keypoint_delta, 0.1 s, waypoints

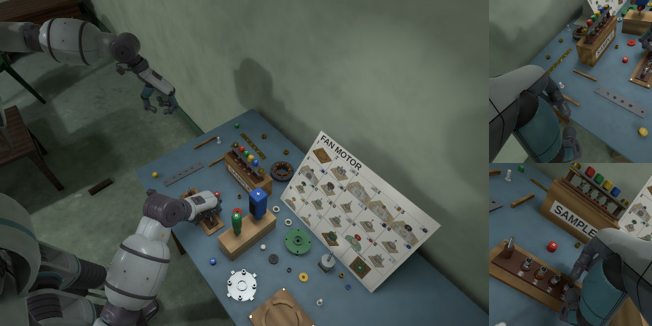R -147 971 531, 6 100 4, 80 -7 60, 7, tips 24 38 133, 26 78 135, 9 54 92. L -334 813 883, -19 95 -24, -98 -21 -4, 8, tips 24 -38 133, 26 -78 135, 9 -54 93. Base. Camera 999, -1 79 62, 100 2 0

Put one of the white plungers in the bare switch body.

R495477488496500498503500504t500500500i500500500m500500499 L500500499496499500505501501i500500500m499500500 B500500500
